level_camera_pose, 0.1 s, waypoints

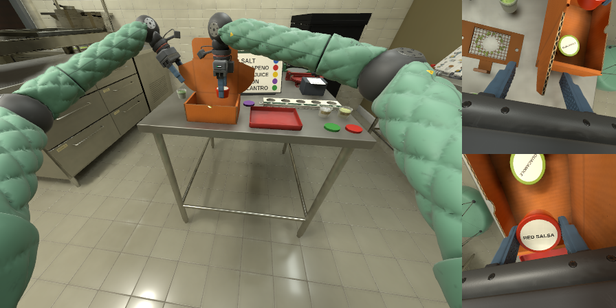R -34 233 696, 0 100 0, 13 0 99, 58. L -209 201 796, 57 82 -7, -13 0 -99, 69. Base. Camera 345, 0 63 78, 100 0 0
R492558424500600500513500599058 L448550449557582493487500401069 B500500500

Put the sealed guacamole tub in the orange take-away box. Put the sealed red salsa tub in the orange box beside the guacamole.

R492563424500600500512500599055 B500500501
